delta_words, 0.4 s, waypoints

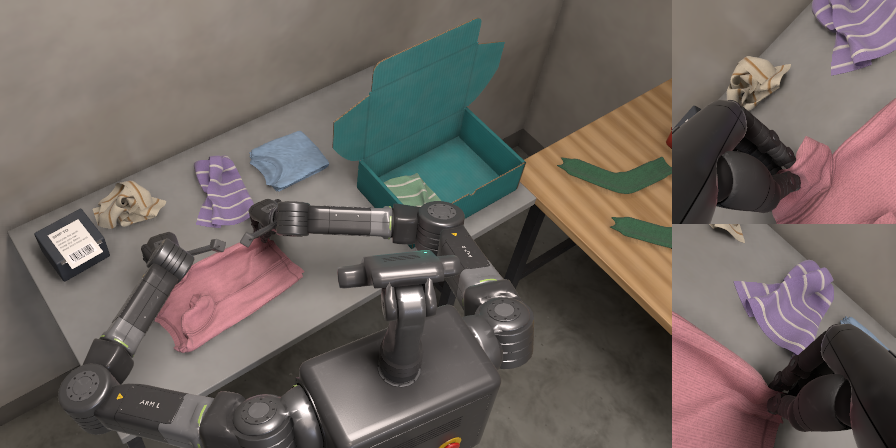R -121 1519 1098, -3 100 6, -54 -7 84, 0, tips 15 41 125, 21 54 127, 2 49 125, -13 47 122, -27 49 109. L -311 1489 989, -3 100 6, 39 7 -92, 0, tips 15 -40 125, 22 -53 126, 3 -49 126, -13 -47 122, -28 -49 109. Base. Camera 1560, 3 80 60, 100 -3 0

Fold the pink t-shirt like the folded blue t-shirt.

R right 1 up 2 near 2 tipaway 1 ccw 1 tipleft 1t507547470i497471485m503487492r500501500l500500500 L right 6 up 5 near 8 tipaway 1 ccw 2t507455471i497528485m502516491r500500500l500500500 B500500500
